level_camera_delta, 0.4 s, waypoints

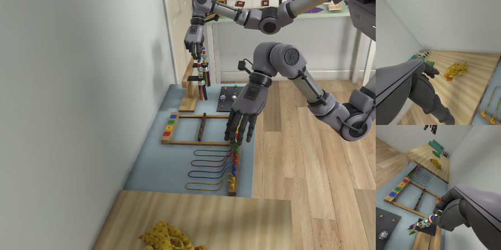R -24 660 1464, 0 100 0, -35 0 -94, 4, tips 15 37 124, 21 57 125, 5 57 125, -12 42 57, -27 39 52. L 87 605 809, -9 100 -1, 61 7 79, 96, tips 15 12 123, 26 -105 124, 5 -106 125, -16 -106 122, -40 -102 103. Base. Camera 934, -7 58 81, 99 11 0

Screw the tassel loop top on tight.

R500501499500552500496t501513496i500494498m500495498r500500500l500500500 L500499500 B500500500
